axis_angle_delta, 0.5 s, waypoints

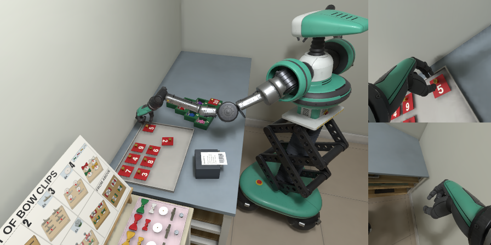R 364 -385 304, 0 0 -100, 100 -1 0, 10, tips 15 29 124, 15 65 126, 6 44 74, -10 40 66, -22 39 59. L 513 723 61, 0 -1 -100, -77 -63 1, 24, tips 15 -28 125, 24 -66 125, 6 -67 125, -10 -41 66, -22 -40 59. Base. Camera -447 1177 928, 61 -46 -64, -60 -80 0

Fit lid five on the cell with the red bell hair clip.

right position: 0.0 0.0 0.0; gripper: 1.1; thumb: 0.0 0.0 0.0; index: 0.0 0.0 0.0; middle: 0.0 0.0 0.0; ring: 0.0 0.0 -0.1; little: 0.0 0.0 -0.1
left position: 0.1 -0.1 -2.8; rotation: 0.95 0.06 0.32 1.0; gripper: 2.4; thumb: 0.0 0.0 0.0; middle: 0.0 0.1 0.0; ring: 0.0 0.0 0.0; little: 0.0 0.0 0.0
